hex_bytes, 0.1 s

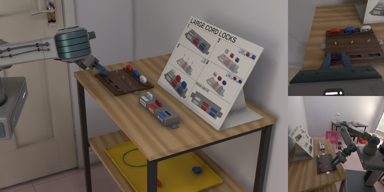R -172 670 1593, 64 70 33, 46 0 -89, 33. Camera 1559, 0 44 90, 100 1 0

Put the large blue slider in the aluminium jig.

86B83379F800800800C98
